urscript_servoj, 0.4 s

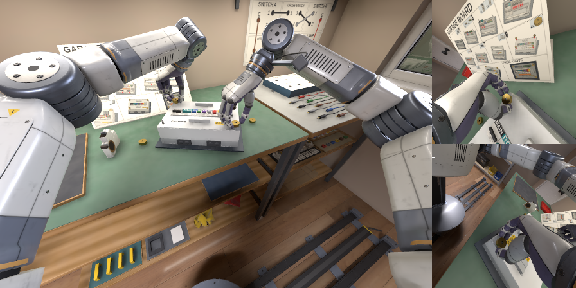R joints 101 32 -76 82 128 -90 -55, 509 -78 97, 0 0 -100, -39 92 0, 27, tips 15 25 124, 24 67 125, 6 68 125, -10 40 66, -22 40 59. L joints 112 9 -99 53 74 -107 99, 687 137 98, 1 0 -100, -45 -89 0, 27, tips 15 -26 124, 24 -68 125, 7 -68 125, -10 -40 66, -21 -39 59. Torso joints 467. Base. Head -2 41. Camera 134 -3 337, 75 -3 -66, -4 -100 0
servoj([1.7578, 0.5642, -1.3293, 1.4237, 2.2408, -1.5767, -0.9641]) # right
rq_move(183) # right
set_thumb([0.015, 0.025, 0.124]) # right
set_index([0.024, 0.067, 0.125]) # right
set_middle([0.006, 0.068, 0.125]) # right
set_ring([-0.010, 0.040, 0.066]) # right
set_little([-0.022, 0.040, 0.059]) # right
servoj([1.9501, 0.1537, -1.7341, 0.9304, 1.2842, -1.8668, 1.7352]) # left
rq_move(183) # left
set_thumb([0.015, -0.026, 0.124]) # left
set_index([0.024, -0.068, 0.125]) # left
set_middle([0.007, -0.068, 0.125]) # left
set_ring([-0.010, -0.040, 0.066]) # left
set_little([-0.021, -0.039, 0.059]) # left
set_torso([0.467])
set_base([0.000, 0.000, 0.0000])
set_head([-0.0363, 0.7196])

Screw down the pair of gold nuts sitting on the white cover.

servoj([1.7566, 0.5361, -1.3358, 1.3819, 2.2633, -1.6310, -1.0575]) # right
rq_move(184) # right
set_thumb([0.015, 0.026, 0.124]) # right
set_ring([-0.010, 0.040, 0.065]) # right
set_little([-0.021, 0.039, 0.060]) # right
servoj([1.9386, 0.1136, -1.7402, 0.8605, 1.2899, -1.9119, 1.7892]) # left
set_torso([0.468])
set_base([0.000, 0.000, -0.0004])
